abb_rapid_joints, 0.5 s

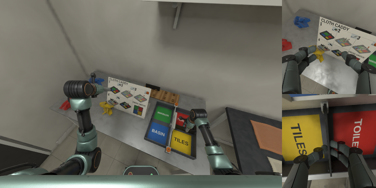R joints 1 21 92 20 -91 23, 429 -360 864, 3 -2 -100, 92 -38 4, 3, tips 0 -11 145, 12 9 146, -12 9 146. L joints 16 0 132 0 -104 90, 545 238 1192, 69 0 -72, 0 -100 0, 59, tips 0 39 146, 12 -38 147, -12 -38 147. Torso joints 861. Base. Head 0 49. Camera 131 0 1620, 66 0 -75, 0 -100 0
T_ROB_R: MoveAbsJ [0.7,20.6,92.4,19.6,-91.1,23.2], vmax, fine, tool0;
T_ROB_R: g_MoveTo 2.8;
T_ROB_R: Set_thumb [0.0,-11.0,145.2];
T_ROB_R: Set_index [11.5,8.7,146.4];
T_ROB_R: Set_middle [-11.5,9.2,146.3];
T_ROB_L: MoveAbsJ [16.0,0.4,131.8,0.4,-103.9,90.2], vmax, fine, tool0;
T_ROB_L: g_MoveTo 59.5;
T_ROB_L: Set_thumb [0.0,38.7,145.8];
T_ROB_L: Set_index [11.5,-37.9,146.7];
T_ROB_L: Set_middle [-11.5,-37.9,146.7];
Set_torso [861.0];
Set_base [0.0,0.0,0.0];
Set_head [0.0,48.6];

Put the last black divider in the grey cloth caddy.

T_ROB_R: MoveAbsJ [0.7,20.5,92.3,19.6,-90.9,23.2], vmax, fine, tool0;
T_ROB_R: g_MoveTo 21.4;
T_ROB_R: Set_thumb [0.0,-20.7,145.2];
T_ROB_R: Set_index [11.5,18.3,146.3];
T_ROB_R: Set_middle [-11.5,18.8,146.2];
T_ROB_L: MoveAbsJ [16.0,0.4,131.9,0.4,-103.9,90.2], vmax, fine, tool0;
T_ROB_L: g_MoveTo 60.1;
T_ROB_L: Set_thumb [0.0,38.2,145.8];
T_ROB_L: Set_index [11.5,-38.2,146.7];
T_ROB_L: Set_middle [-11.5,-38.2,146.7];
Set_base [0.1,-0.1,0.0];
